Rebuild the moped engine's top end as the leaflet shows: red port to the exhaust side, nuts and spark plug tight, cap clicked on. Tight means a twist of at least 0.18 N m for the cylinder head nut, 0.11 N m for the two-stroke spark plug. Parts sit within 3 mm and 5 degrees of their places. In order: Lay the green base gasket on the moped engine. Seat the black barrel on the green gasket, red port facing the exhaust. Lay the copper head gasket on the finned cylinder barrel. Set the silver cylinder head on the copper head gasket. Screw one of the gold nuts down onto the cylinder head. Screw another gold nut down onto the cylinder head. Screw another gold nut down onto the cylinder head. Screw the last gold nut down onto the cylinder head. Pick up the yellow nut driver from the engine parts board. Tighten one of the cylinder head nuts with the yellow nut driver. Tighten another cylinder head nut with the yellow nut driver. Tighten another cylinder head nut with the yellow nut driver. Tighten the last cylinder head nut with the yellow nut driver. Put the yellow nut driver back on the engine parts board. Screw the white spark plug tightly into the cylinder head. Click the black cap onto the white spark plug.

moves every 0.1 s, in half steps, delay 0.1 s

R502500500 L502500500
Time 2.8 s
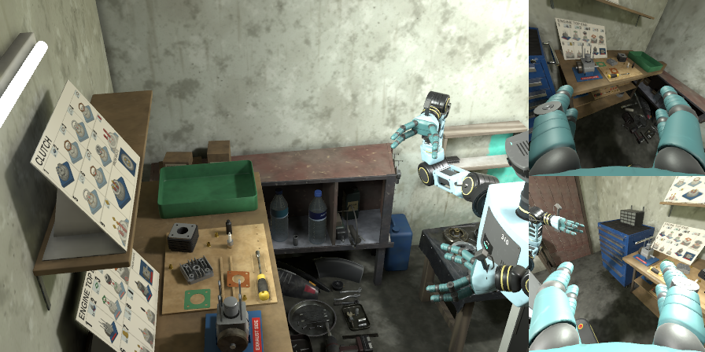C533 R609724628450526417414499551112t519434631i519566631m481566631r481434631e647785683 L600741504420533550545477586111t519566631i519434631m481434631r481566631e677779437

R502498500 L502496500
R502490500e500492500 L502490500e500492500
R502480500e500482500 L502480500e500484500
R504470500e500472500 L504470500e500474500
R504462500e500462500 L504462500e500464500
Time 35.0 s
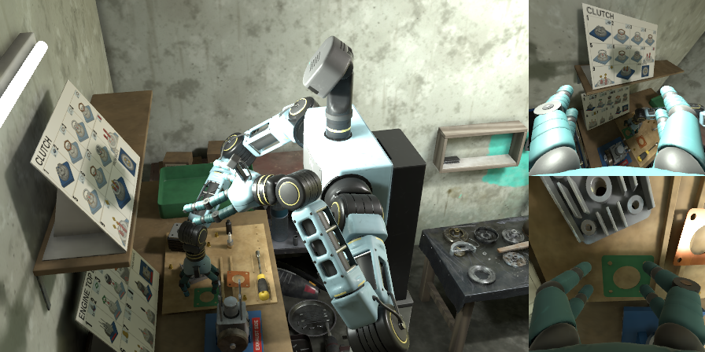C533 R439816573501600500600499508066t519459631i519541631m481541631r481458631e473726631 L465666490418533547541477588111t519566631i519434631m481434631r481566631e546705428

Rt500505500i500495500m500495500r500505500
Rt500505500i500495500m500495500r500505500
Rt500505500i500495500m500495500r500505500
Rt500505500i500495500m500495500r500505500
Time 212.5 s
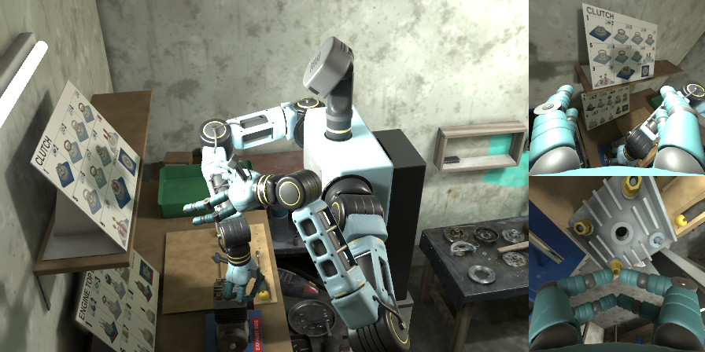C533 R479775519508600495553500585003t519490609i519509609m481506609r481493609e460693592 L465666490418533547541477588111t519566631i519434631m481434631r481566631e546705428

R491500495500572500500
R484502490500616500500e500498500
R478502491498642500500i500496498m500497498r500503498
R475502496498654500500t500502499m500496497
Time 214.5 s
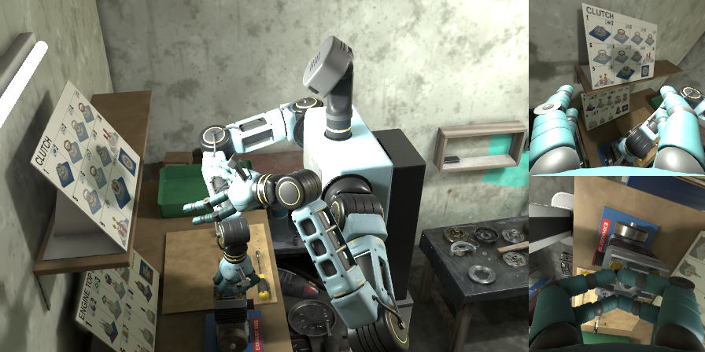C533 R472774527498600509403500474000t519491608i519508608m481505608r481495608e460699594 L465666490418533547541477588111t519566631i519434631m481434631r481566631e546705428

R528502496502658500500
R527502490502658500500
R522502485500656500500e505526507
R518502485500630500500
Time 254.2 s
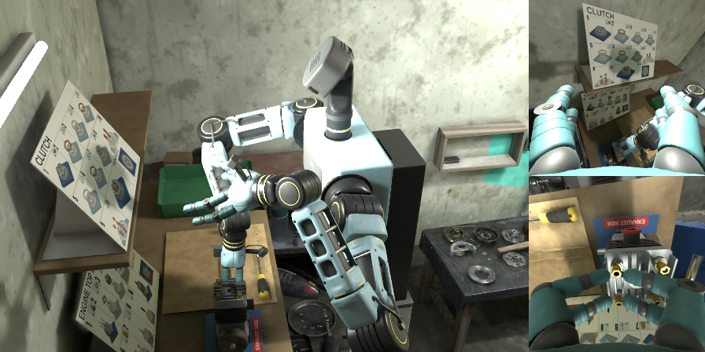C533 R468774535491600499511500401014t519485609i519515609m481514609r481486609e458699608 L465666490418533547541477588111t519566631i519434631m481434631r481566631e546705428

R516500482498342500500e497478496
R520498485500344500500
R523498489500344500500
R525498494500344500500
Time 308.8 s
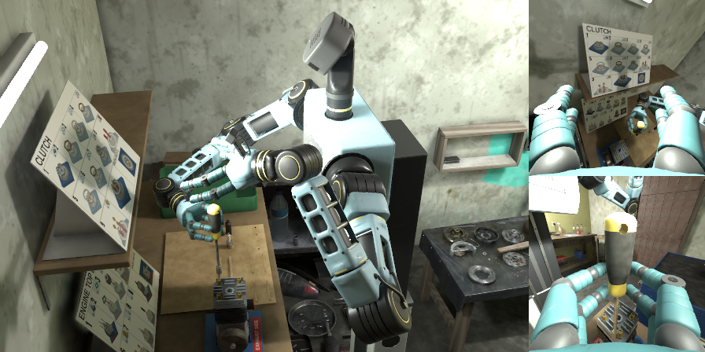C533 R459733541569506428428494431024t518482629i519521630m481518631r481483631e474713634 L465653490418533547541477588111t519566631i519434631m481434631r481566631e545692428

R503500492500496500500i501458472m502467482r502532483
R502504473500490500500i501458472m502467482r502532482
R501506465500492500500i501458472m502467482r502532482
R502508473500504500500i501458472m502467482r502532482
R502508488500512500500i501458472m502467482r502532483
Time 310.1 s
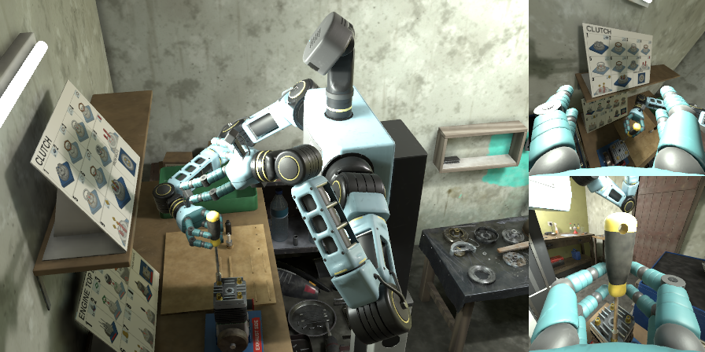C533 R459735536567506426426494433024t518482629i519521630m481518631r481482631e474714631 L465653490418533547541477588111t519566631i519434631m481434631r481566631e545692428

R503502504500514500500i501458472m501467482r501532483
Ri501458472m501467482r501532483
Ri501458472m501467482r501532483
Ri501458472m501467482r501532483
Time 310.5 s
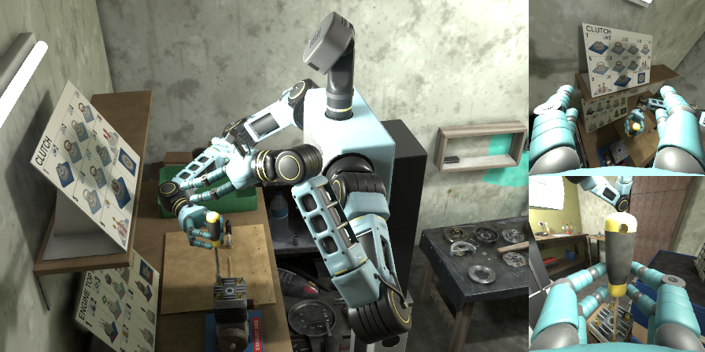C533 R459735536562506422422494437024t518482629i519521630m481518631r481482631e475714634 L465653490418533547541477588111t519566631i519434631m481434631r481566631e545692428

Ri501458472m501467482r501532483
Ri501458472m501467482r501532482
Ri501458472m501467482r501533482
R503500504i501458472m501467482r501533482
R503502504i501458472m501467482r501533482
R502504502i501458472m501467482r501532482
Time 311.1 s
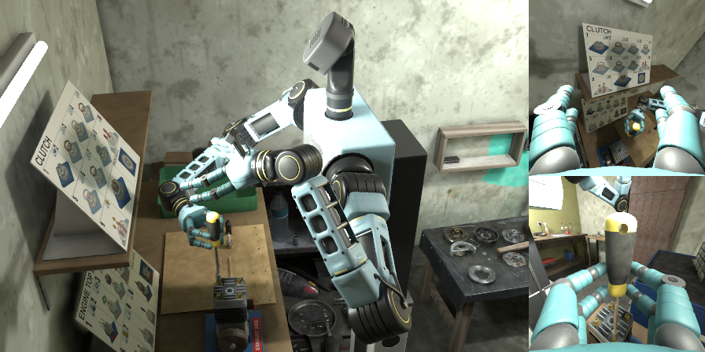C533 R459735536562506422422494438024t518482629i519521630m481518631r481482631e476715634 L465653490418533547541477588111t519566631i519434631m481434631r481566631e545692428

R502504502498504500500i501458472m501467482r501532482
R504504501500512500500i501458472m501467482r501532482
R505504503500520500500i501458472m501467482r501533482
R505504505500526500500i501458472m501467482r501533482
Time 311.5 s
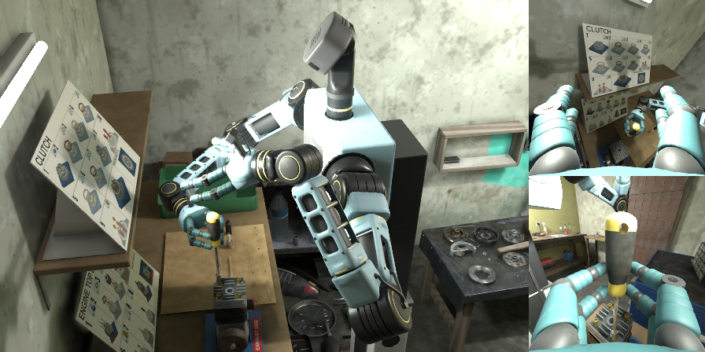C533 R459736536560506420421494439024t518482629i519521630m481518631r481482631e476715635 L465653490418533547541477588111t519566631i519434631m481434631r481566631e545692428

R505502505500524500500i501458472m501467482r501533482
Ri501458472m501467482r501533482
Ri501458472m501467482r501533482
Ri501458472m501467482r501533482
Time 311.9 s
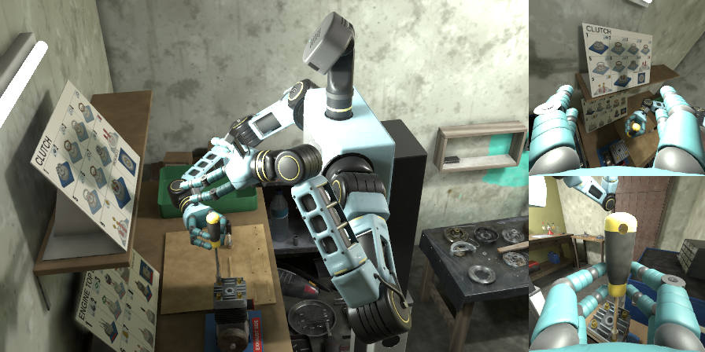C533 R459736536550506413414494450024t518482629i519521630m481518631r481482631e480716641 L465653490418533547541477588111t519566631i519434631m481434631r481566631e545692428

Ri501458472m501467482r501532482
Ri501458472m501467482r501533482
R502500502i501458472m501467482r501533482
R502502502500506500500i501458472m501467482r501533482
R504504501500514500500i501458472m501467482r501533482
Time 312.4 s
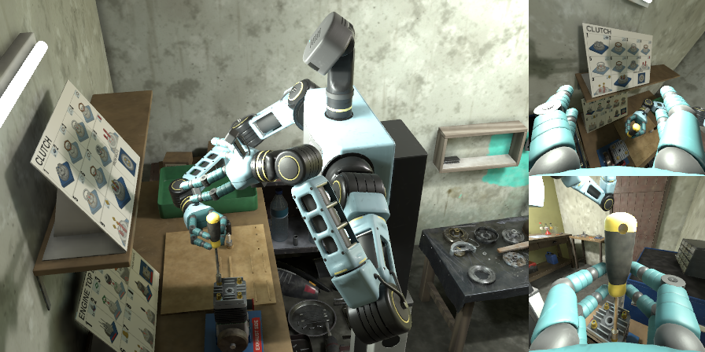C533 R459736536549506413413494451024t518482629i519521630m481518631r481482631e481716641 L465653490418533547541477588111t519566631i519434631m481434631r481566631e545692428

R507504503500532500500i501458472m501467482r501533482
R510504503500550500500i501458472m501467482r501533482
R511502504498562502500i501458472m501467482r501533482e578512565
R513500504498568502500i501458472m501467482r501533482
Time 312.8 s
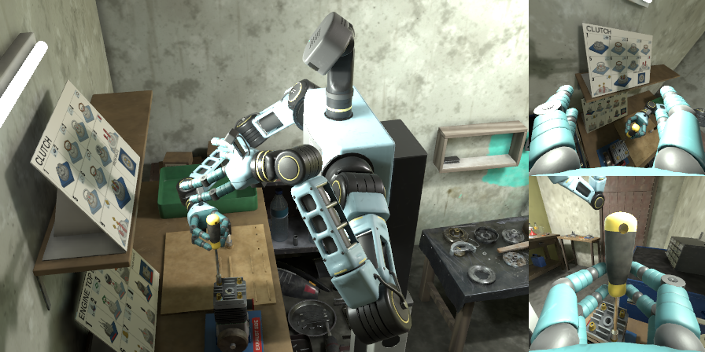C533 R459737536536506407407495463024t518482629i519522630m481518631r481482631e485716646 L465653490418533547541477588111t519566631i519434631m481434631r481566631e545692428

R510500503498570500500i501458472m501467482r501532482
R510500501500572500500i501458472m501467482r501532483
R510500499500572500500i501458472m501467482r501532483
R510500499500570500500i501458472m501467482r501532483
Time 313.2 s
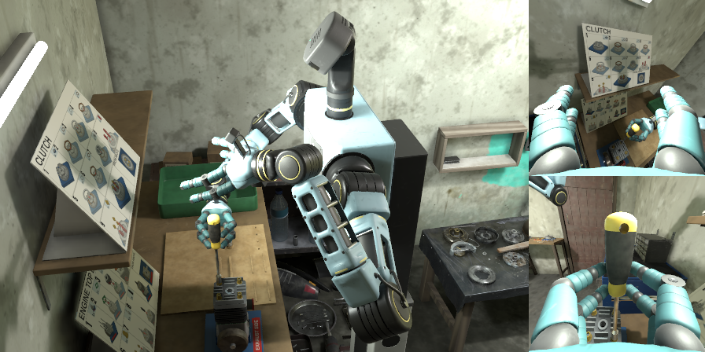C533 R460737536495506400400494505024t518482629i519522630m481518631r481482631e501719656 L465653490418533547541477588111t519566631i519434631m481434631r481566631e545692428

R508500501500552500500i501458472m501467482r501533482
R506500501i501458472m501466482r501532483
Ri501458472m501466481r501532483
Ri501457472m501465481r501532483
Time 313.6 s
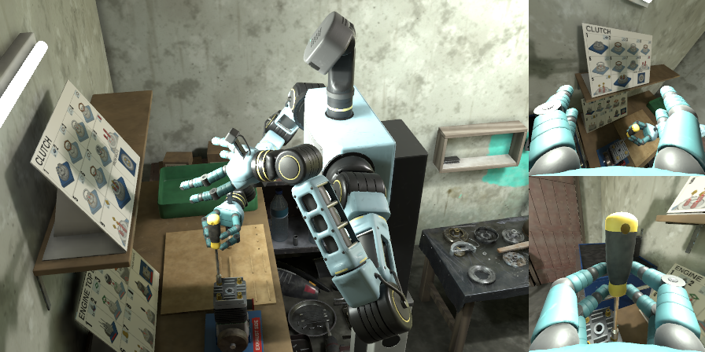C533 R460737536470507405405494529024t518482628i519522631m481518631r481483630e508721657 L465653490418533547541477588111t519566631i519434631m481434631r481566631e545692428

Ri501457472m501465481r501532483
Ri501457472m501465481r501532483
R502500502498496500500i501457471m501465480r501532483
R500500502498482500500i501457471m501465480r501532483
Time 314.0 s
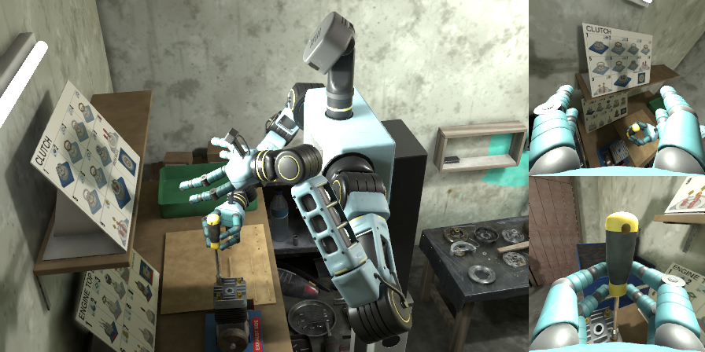C533 R460737536469506405405494530024t518483628i519522631m481519631r481483630e508721657 L465653490418533547541477588111t519566631i519434631m481434631r481566631e545692428

R498500502498468500500i501457471m501465480r501531483
R496500503500460500500i501457471m501465480r501531483
R496496503500464500500i501457471m501466480r501531483e453480497
R498490502t500525488i501458472m501466481r501532483
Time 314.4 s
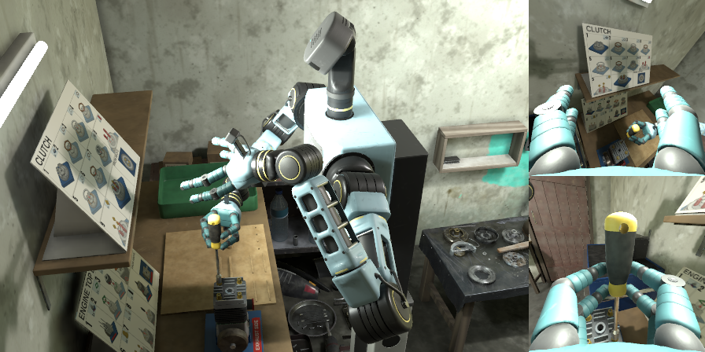C533 R460737536483506402402494516024t518482629i519522630m481518631r481483631e504720657 L465653490418533547541477588111t519566631i519434631m481434631r481566631e545692428

R500488502i501458472m501466482r501532483
R502490502500496500500i501458472m501467482r501532483
R504494501i501458472m501467482r501532482
Ri501458472m501467482r501532483
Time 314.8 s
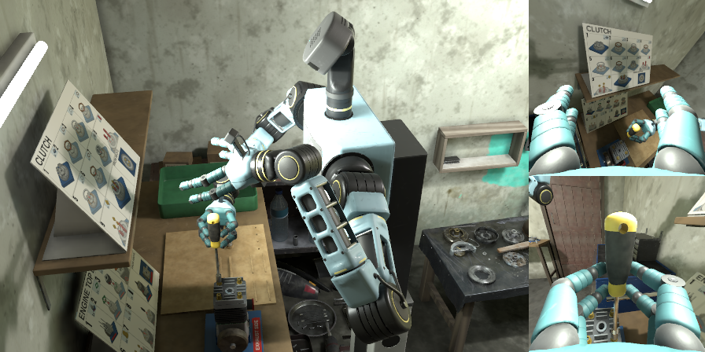C533 R460736536493506400400494507024t519482629i519521630m481518631r481482631e500718657 L465653490418533547541477588111t519566631i519434631m481434631r481566631e545692428

Ri501458472m501467482r501532483
Ri501458472m501467482r501532483
R502496502i501458472m501467482r501532483
R502480500500492500500i501458472m501467482r501532482
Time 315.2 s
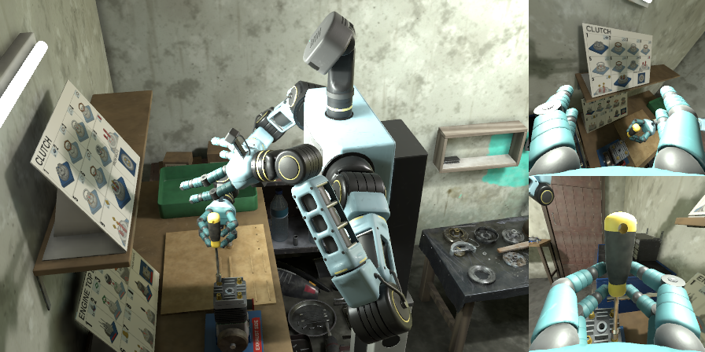C533 R460736536494506400400494506024t519482629i519521630m481518631r481482631e500717657 L465653490418533547541477588111t519566631i519434631m481434631r481566631e545692428

R499464496500482500500i501458472m501467482r501532482
R498462486500460500500i501458472m501467482r501532482
R495470477500438500500i501458472m501467482r501532482
R493484469500420500500i501458472m501467482r501532482
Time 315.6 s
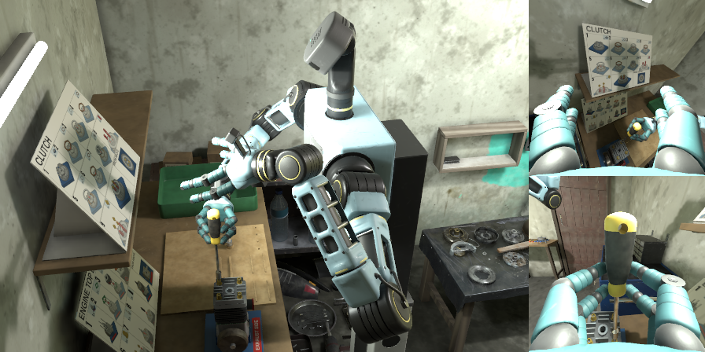C533 R460732535502506400400494497024t519482629i519521630m481518631r481482631e495716656 L466653490418533547541477588111t519566631i519434631m481434631r481566631e545692428

R493492465502412500500i501458472m501467482r501532482e394498382
R495500466502416500500i501458472m501467482r501533482e400492369
R498504470502426500500i501458472m501467482r501533482
R501510480502444500500i501458472m501467482r501532482
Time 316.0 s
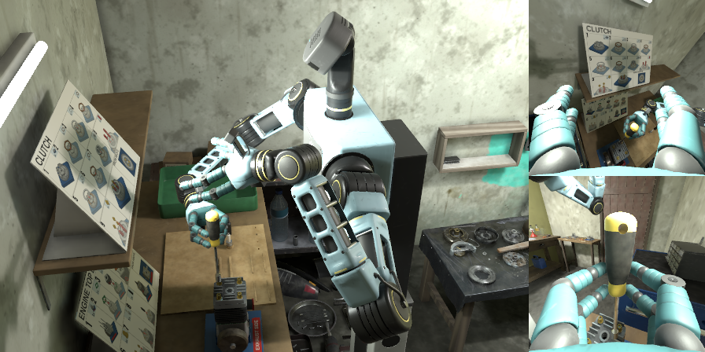C533 R459730530546506411412495454024t519482629i519521630m481518631r481482631e480716639 L465653490418533547541477588111t519566631i519434631m481434631r481566631e545692428

R504514487502460500500i501458472m501467482r501532482
R505512495i501458472m501467482r501532482
R504508499i501458472m501467482r501533482
R502504502500496502500i501458472m501467482r501533482
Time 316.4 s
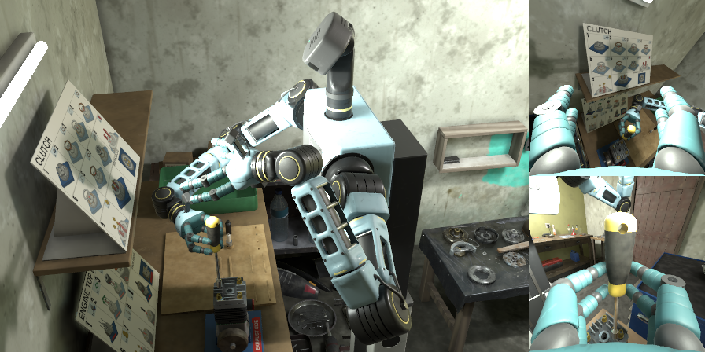C533 R460732527568506427427495432024t519482629i519521630m481518631r481482631e472714624 L465653490418533547541477588111t519566631i519434631m481434631r481566631e545692428

Ri501458472m501467482r501533482
Ri501458472m501467482r501532482
Ri501458472m501467481r501533482
R501500494500502500500i501458472m501467481r501533482
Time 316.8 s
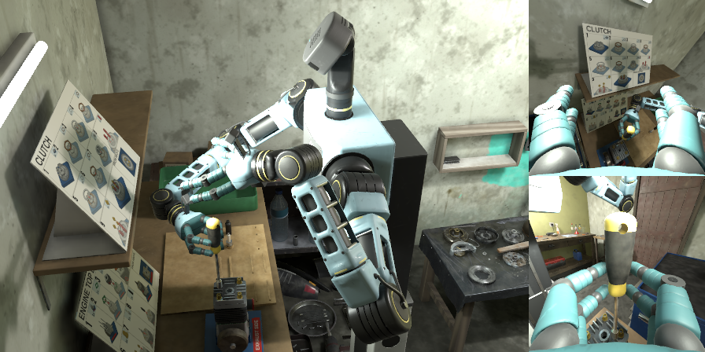C533 R460733527569507428428495430024t519482629i519521630m481518631r481482631e472714623 L465653490418533547541477588111t519566631i519434631m481434631r481566631e545692428

R501504476500506500500i501458472m501467482r501533482
R499506468500512500500i501458472m501467482r501533482
R501508476500520500500i501458472m501467482r501533482
R503506490500520500500i501458472m501467482r501533482
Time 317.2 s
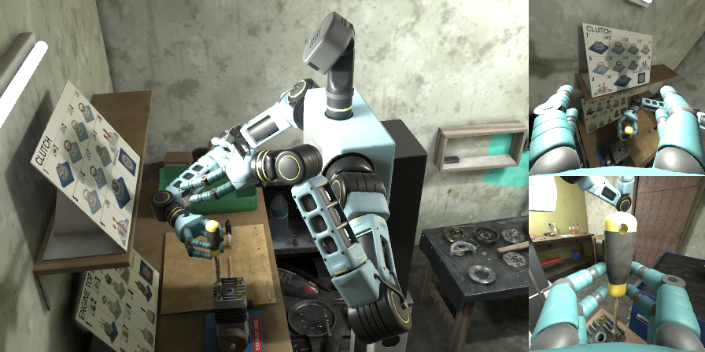C533 R460734524567507426427495432024t519482629i519521630m481518631r481482631e472715621 L465653490418533547541477588111t519566631i519434631m481434631r481566631e545692428

Ri501458472m501467482r502533482
Ri501458472m501467482r502533482
Ri501458473m502467482r502533482
Ri501458473m502467482r502533482
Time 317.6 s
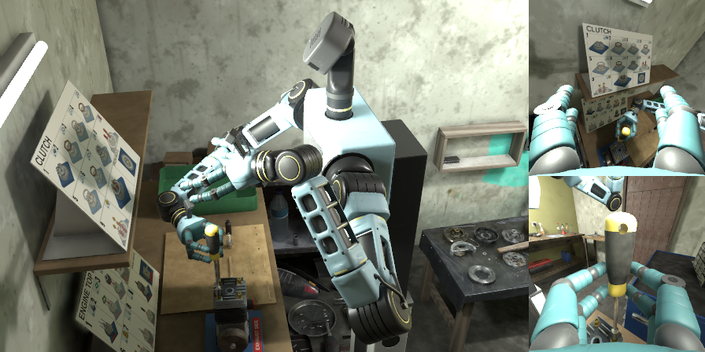C533 R459735522561507421421495439024t519482629i519521630m481518631r481482631e474716624 L465653490418533547541477588111t519566631i519434631m481434631r481566631e545692428

Ri501458473m502467482r502533482
R502500502500502500500i501458472m502467482r502533482
R504502501500508500500i501458473m502467482r502533482
R506504501500514500500i501458473m502467482r502533482
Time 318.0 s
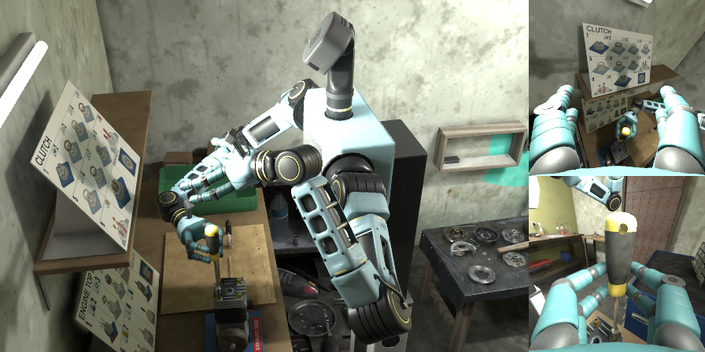C533 R459735522560507421421495439024t519482629i519521630m481518631r481482631e474717624 L465653490418533547541477588111t519566631i519434631m481434631r481566631e545692428

Ri501458473m502467482r502533482
R505500503500508500500i501458473m502467482r502533482
Ri501458473m502467482r502533482
Ri501458472m502467482r502533482
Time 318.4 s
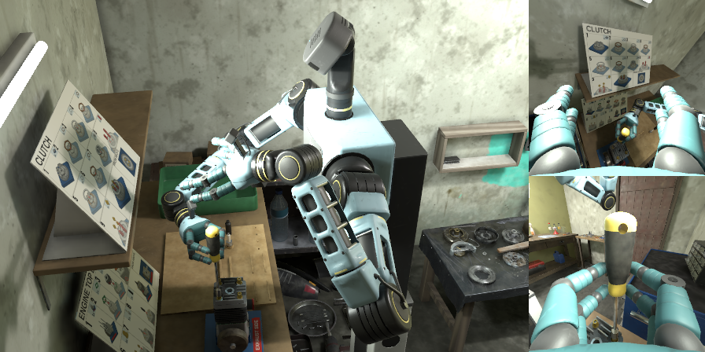C533 R460735522556507417417496444024t519482629i519521630m481518631r481482631e475718627 L465653490418533547541477588111t519566631i519434631m481434631r481566631e545692428

Ri501458473m502467482r502533482
Ri501458473m502467482r502533482
Ri501458473m502467482r502533482
Ri501458473m502467482r502533482
R503498506i501458473m502467482r502533482
Ri501458473m502467482r502533482
Ri501458473m502467482r502533482
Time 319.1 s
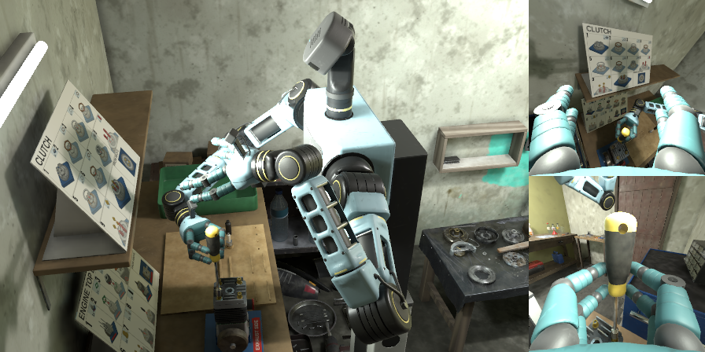C533 R460735522555507417417496445024t519482629i519521630m481518631r481482631e476718627 L465653490418533547541477588111t519566631i519434631m481434631r481566631e545692428

Ri501458473m502467482r502533482
Ri501458473m502467482r502533482
Ri501458473m502467482r502533482
Ri501458473m502467482r502533482
R502498502500502500500i501458473m502467482r502533482
R502498502500506500500i501458473m502467482r502533482
R500498502500508500500i501458473m502467482r502533482
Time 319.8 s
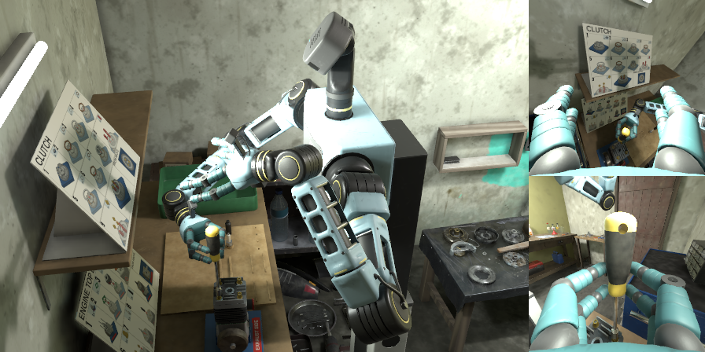C533 R460735522555507416417496445024t519482629i519521630m481518631r481482631e476718628 L465653490418533547541477588111t519566631i519434631m481434631r481566631e545692428

Ri501458473m502467482r502533482
R502498502498504500500i501458473m502467482r502533482
Ri501458473m502467482r502533482
Ri501458473m502467482r502533482
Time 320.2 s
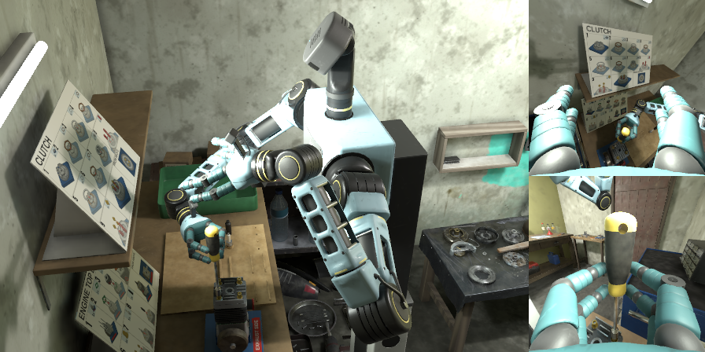C533 R460735522552507415415496448024t519482629i519521630m481518631r481482631e477718629 L465653490418533547541477588111t519566631i519434631m481434631r481566631e545692428

Ri501458473m502467482r502533482
Ri501458473m502467482r502533482
R503498504500504500500i501458473m502467482r502533482
R503498504500508500500i501458473m502467482r502533482
Ri502458473m502467482r502533482
Ri502458473m502467482r502533482
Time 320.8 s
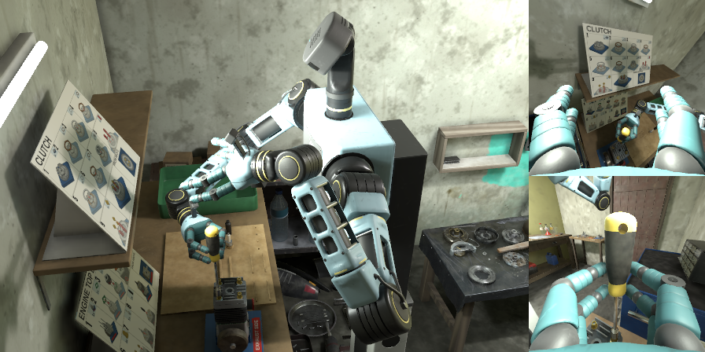C533 R459735522550507414414495450024t519482629i519521630m481518631r481482631e477718630 L465653490418533547541477588111t519566631i519434631m481434631r481566631e545692428

R503498504500502500500i502458473m502467482r502533482
Ri502458473m502467482r502533482
Ri502458473m502467482r502533482
Ri502458473m502467482r502533482
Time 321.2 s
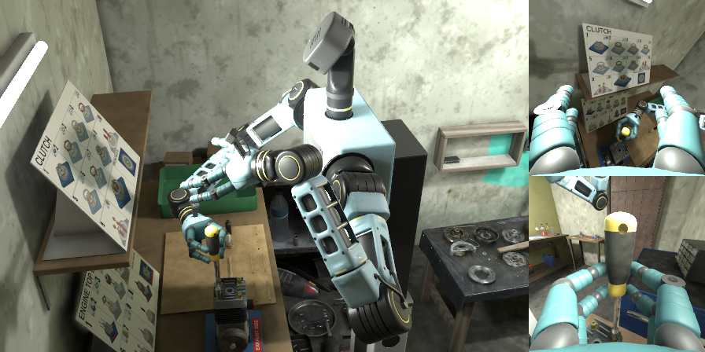C533 R459735522548507413413496451024t519482629i519521630m481518631r481482631e478719631 L465653490418533547541477588111t519566631i519434631m481434631r481566631e545692428

R502500502i502458473m502467482r502533482
R502502502i502458473m502467482r502533482e496496501
R502504502i502458473m502467482r502533482
R502506502i502458473m502467482r502533482
R503504504500504502500i502458473m502467482r502533482
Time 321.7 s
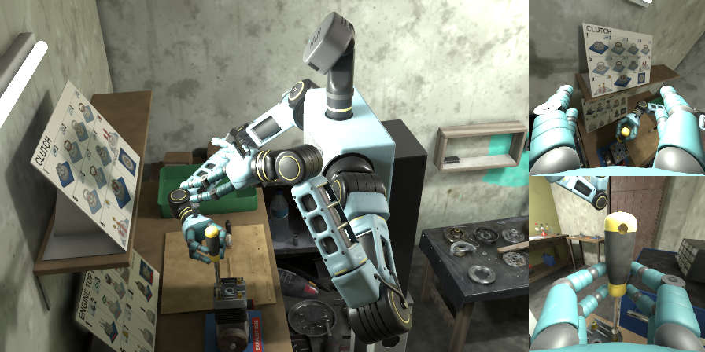C533 R460736522548507413413496451024t519482629i519521630m481518631r481482631e478718631 L465653490418533547541477588111t519566631i519434631m481434631r481566631e545692428

R505502503500514502500i502458473m502467482r502533482
R505500503500516500500i502459473m502467482r502533482
R505500505500514500500i502459473m502467482r502533482
R503498504t499525488i502458473m502467482r502533482
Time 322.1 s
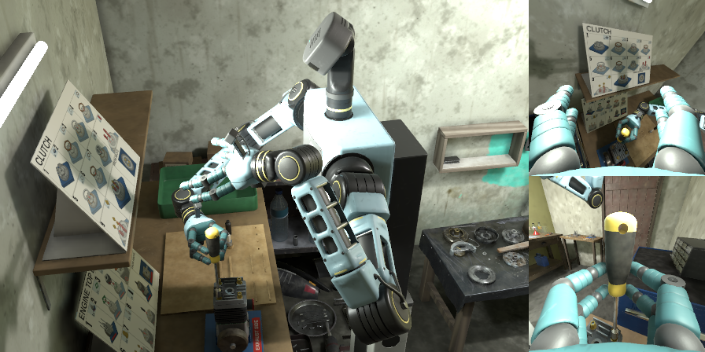C533 R460736522543507410410495457024t519482629i519521630m481518631r481482631e479719633 L465653490418533547541477588111t519566631i519434631m481434631r481566631e545692428

Ri502458473m502467482r502533482
Ri502459473m502467482r502533482
Ri502459473m502467482r502533481
Ri502459473m502467482r502533481
Ri502459473m502467482r502533481
R503500504500502500500i502459473m502467482r502533481
R503502504500508500500i502459473m502467482r502533481
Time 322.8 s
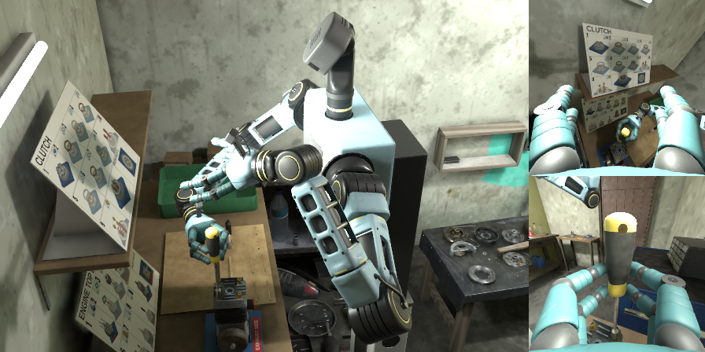C533 R460736522541507409409496459024t518482629i519521630m481518631r481482631e480719635 L465653490418533547541477588111t519566631i519434631m481434631r481566631e545692428

R505504503500520500500i502459473m502467482r502533481
R507506503500536502500i502459473m502467482r502533481
R508506503500550502500i502459473m502467482r502533481
R510504503500558502500i502459473m502467482r502533481
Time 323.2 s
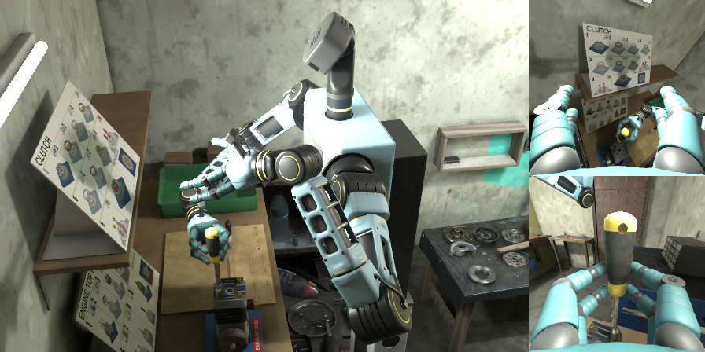C533 R460736522532507406406496467024t518482629i519521630m481518631r481482631e482720638 L465653490418533547541477588111t519566631i519434631m481434631r481566631e545692428

R508504503498562500500i502458473m502467482r502533482
R508504503498562500500i502459473m502467482r502533481
R508504503500562500500i502459473m502467482r502533481
R508502501500562500500i501459473m502467482r502533481
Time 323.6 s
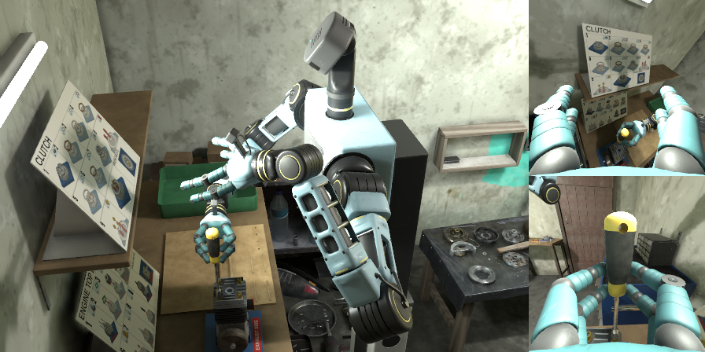C533 R460737522496507400400495503024t518482629i519521630m481518631r481482631e493722647 L466653490418533547541477588111t519566631i519434631m481434631r481566631e545692428

R508502501500562500500i501458473m502467481r502533481e525512504
R508502501500564500500i501459473m502467481r502533481e529526490
R508502499500564500500i501459473m502467481r502533481e537540474
R508502499500564500500i501459473m502467481r502533481
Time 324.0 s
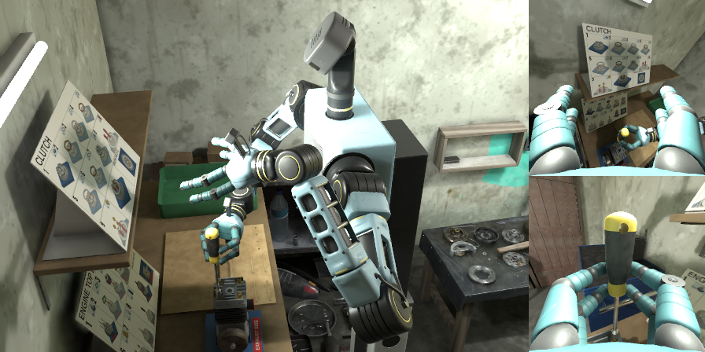C533 R460737521468507406405495532024t518482629i519521630m481518631r481483631e495723647 L465653490418533547541477588111t519566631i519434631m481434631r481566631e545692428

R508502499500554500500i501459473m502467481r502533481
R506502499500536500500i501459473m502466481r502533481
Ri501459473m502466481r502533481
Ri501458473m502466481r502533482
